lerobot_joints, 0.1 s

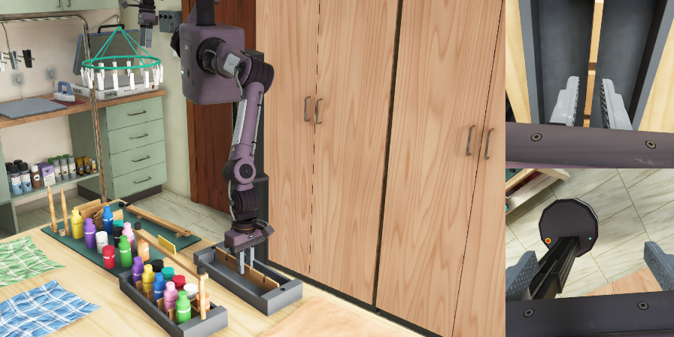R joints 46 142 12 140 -81 73 133, 223 -282 566, 12 6 -99, 2 -100 -6, 110. L joints 28 93 -94 68 -26 23 9, 170 690 50, 0 -1 -100, 94 33 0, 22. Torso joints 925. Base. Camera 636 1920 827, -35 -87 -34, -93 37 0
{"right_j1.pos": 46.0, "right_j2.pos": 142.1, "right_j3.pos": 12.3, "right_j4.pos": 139.9, "right_j5.pos": -81.5, "right_j6.pos": 73.3, "right_j7.pos": 132.9, "right_grip.pos": 100, "left_j1.pos": 28.0, "left_j2.pos": 92.6, "left_j3.pos": -93.9, "left_j4.pos": 68.0, "left_j5.pos": -26.2, "left_j6.pos": 22.7, "left_j7.pos": 8.5, "left_grip.pos": 20, "t1.pos": 924.6, "forward.pos": 0.0, "left.pos": 0.0, "turn_left.pos": 0.0}

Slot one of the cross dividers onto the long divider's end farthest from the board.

{"right_j1.pos": 46.1, "right_j2.pos": 142.1, "right_j3.pos": 12.2, "right_j4.pos": 139.9, "right_j5.pos": -81.6, "right_j6.pos": 73.3, "right_j7.pos": 132.7, "right_grip.pos": 100, "left_j1.pos": 28.8, "left_j2.pos": 96.9, "left_j3.pos": -92.1, "left_j4.pos": 73.2, "left_j5.pos": -28.5, "left_j6.pos": 20.8, "left_j7.pos": 7.7, "left_grip.pos": 20, "t1.pos": 924.6, "forward.pos": 0.0, "left.pos": 0.1, "turn_left.pos": 0.0}
